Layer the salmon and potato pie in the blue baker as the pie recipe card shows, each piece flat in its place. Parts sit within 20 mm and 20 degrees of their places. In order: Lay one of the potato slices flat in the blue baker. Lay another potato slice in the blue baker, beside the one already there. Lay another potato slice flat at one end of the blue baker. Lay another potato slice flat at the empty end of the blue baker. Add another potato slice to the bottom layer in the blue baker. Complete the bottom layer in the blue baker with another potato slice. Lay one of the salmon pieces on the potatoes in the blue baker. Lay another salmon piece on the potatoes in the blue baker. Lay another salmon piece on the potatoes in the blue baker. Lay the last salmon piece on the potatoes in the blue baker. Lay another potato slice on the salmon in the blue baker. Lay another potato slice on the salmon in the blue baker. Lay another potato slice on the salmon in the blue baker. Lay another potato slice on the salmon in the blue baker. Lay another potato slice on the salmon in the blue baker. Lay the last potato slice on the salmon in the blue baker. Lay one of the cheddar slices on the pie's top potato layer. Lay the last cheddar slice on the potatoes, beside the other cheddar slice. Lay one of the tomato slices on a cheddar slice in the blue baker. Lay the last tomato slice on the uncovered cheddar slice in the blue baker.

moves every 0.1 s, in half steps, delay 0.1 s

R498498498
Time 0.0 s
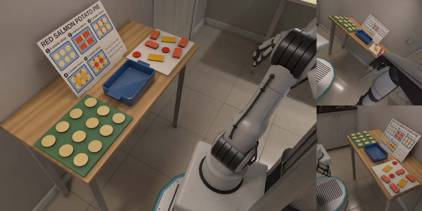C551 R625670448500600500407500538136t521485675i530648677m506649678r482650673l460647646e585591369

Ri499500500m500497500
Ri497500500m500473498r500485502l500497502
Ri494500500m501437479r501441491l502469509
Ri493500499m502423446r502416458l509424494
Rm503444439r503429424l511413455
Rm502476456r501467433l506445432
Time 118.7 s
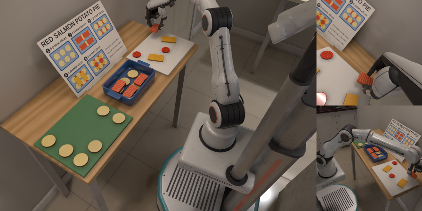C551 R494700564499600500407499535019t521538677i521594678m509562597r486558586l469557578e556625458

R468488390503502510500
R465486377501504512500
R462486373501504512500
R462488373501502512500
R462488371501502512500
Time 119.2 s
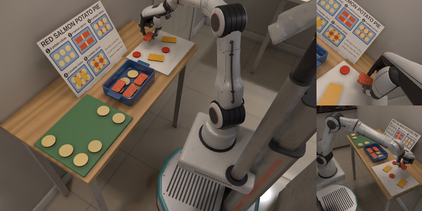C551 R485697536489599503408488538019t521538677i521594678m509562597r486558586l469557578e559609434

R462488373501502512500
R460486373499502512500
R460488371499502512500i500495499
R462492373499504512500
R465502381501504512500
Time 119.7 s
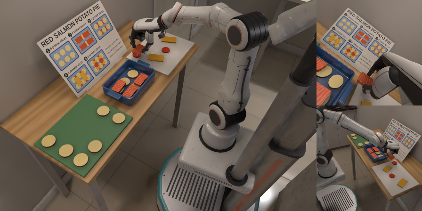C551 R473694502477597506412477541019t521538677i521594678m509562597r486558586l469557578e568602407

R468516390501502512500
R477542420499500508500
R486562451498500504500
R494560478
R499550492i501495499
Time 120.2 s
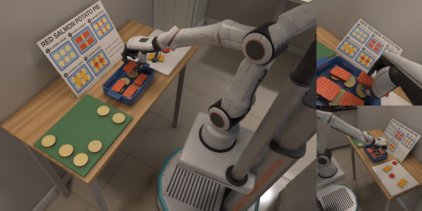C551 R466702477470595508415470543019t521538677i521594678m509562597r486558586l469557578e576602395

R500528500t501504499i501497499m500500501r500500501l501500501
R500510500t500500499i500501500m500500503r500500503l500500502
Rt500497500i500505500r501498505l500500504
Rt500497500i500505500m500500503l500500502
Rt500497500m500500503r500500503l500500502
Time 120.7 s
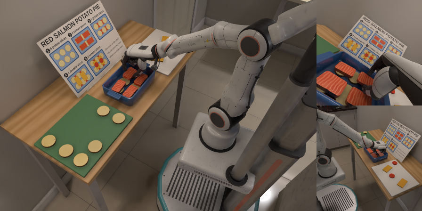C551 R465709476469595507415469543021t521536677i522596678m509562599r486557589l469557580e573602398

Rt500498500m500500503r500501502l500499502
Rm500500503r499501502
Rm499500503
Rr500500501l501499501
Rm500500502
R502500500
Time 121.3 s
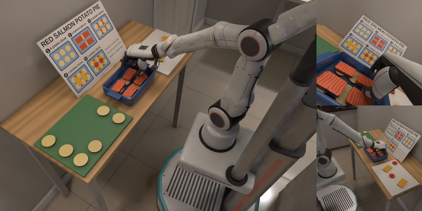C551 R465709476469595507415469543026t521533677i522600678m509562605r486557594l470555584e573602398

Rm500500501
hold
R500498500
R500484500t501500500
R500464498500498500500t500502500i499498500
R492456481500486498500t500505500i499494500
R482458459500470496500
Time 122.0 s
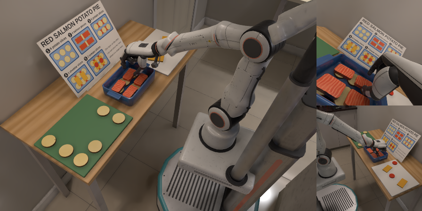C551 R465704475469595507414469541025t521534677i521599678m509562605r486557594l470555584e575602397

R474472438499454492500t500505500i500494500
R471480422499442488500t500502499i500496499m500500499r500500499
R468488416499438486500t500499500i500498500m500501500r499500500
R466492415501436486500t500501500i500497499m500501500
R466494413501436488500t500503500i500496499m500500498r500501497l500501498
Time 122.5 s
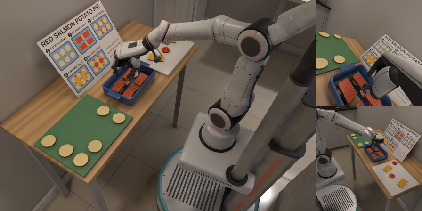C551 R458698455479598496402479496017t521539676i521593678m509562605r486557594l470555584e573602398

R466494413501438490500t500500501i500499500m499500501r501500500l501500500
R466492411503436490500t500501500i500499500m499500501
R466492411503436490500i500502500r500500502
R466496409505438491500t500501500i500501500l500500501
R468500409505438493500i500501500
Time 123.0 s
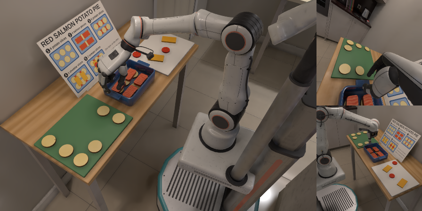C551 R450696432493600494420491441014t521541677i522591678m508562605r486557594l470555584e562602407

R470516416505444493500m499500500
R475536428506450495500i501500500
R484548451502466498500
R494548478498486500500m499500500
R499534494
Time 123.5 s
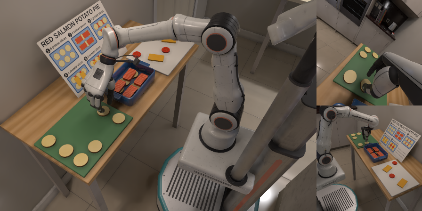C551 R444704414500600500451500413015t521541677i523592678m507562605r486557594l470555585e548605410

Ri501501500m499500500
R502500500
hold
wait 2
R502498502m499500500
R504500504
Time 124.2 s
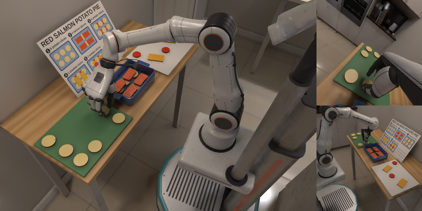C551 R444708414499600498451498413015t521541677i525592678m507562606r486557594l470555585e546606411

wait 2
Ri501500500m499499500
hold
R504502500m498500500
R510514497
R512522497
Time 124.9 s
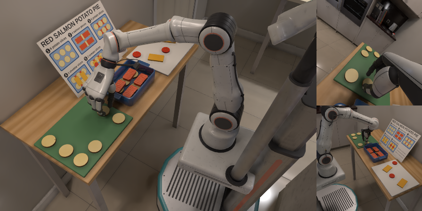C551 R445708414499600498451498413015t521541677i526592678m505562606r486557594l470555585e546606411

R504522500i500501500
R486514503m499500500
R459506508i501501500m498500500
R435500512i499501500m500499500
R421500515i498501500m501500500
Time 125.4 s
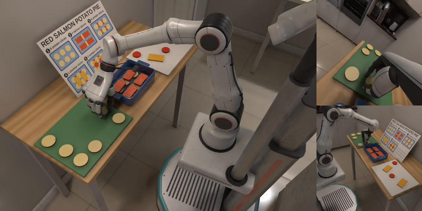C551 R442713414499600498451498413015t521541677i528592678m504562606r486557594l470555585e541608412

R413500518i496501500m502500500
R413498516500502502500t500504499i497502500m502500499r500500499l500500499
R413498516t500505499i498500500m502500496r500500496l500501497
R417498515i498500499m502499495l501500496
R427498515m501500495r500500496l501501496
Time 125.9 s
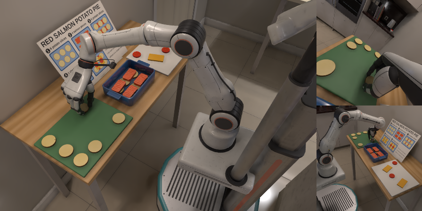C551 R418713418501600498451499413013t521543676i525594678m506562604r486557593l469556584e523618418

R443498511i499499500m501500496r500501496l501501497
R465498507i499500500r500501498
Rt500493501i499505501m500500501r500500501l500500501
Rt500484501i499512501m500500503r500500503l500499502
R502498500t500481501i498514501m501500503l500499502
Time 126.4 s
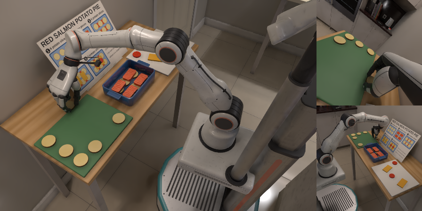C551 R405713421500600498450499413012t521544676i523594677m508562599r486558588l470557579e513627421

Rt500484500m501500503r499500503l500500502
Rm500500503r499500503l500500503
R502498502t500495499m500500504
hold
Rt500499500
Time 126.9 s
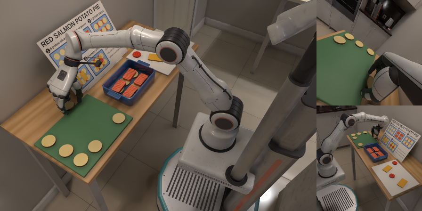C551 R405713421499600498450498413040t521524677i521608678m509561604r486557593l469556584e513627421

Rt500502500
hold
R498498502
R496498504
R493498507
R491498507
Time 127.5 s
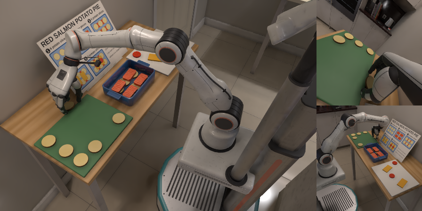C551 R404713421499600498450498413039t521524676i521608678m509561606r485558593l469556584e512627421

R487498509
R487498509
R487500509
R491506507
R494510505
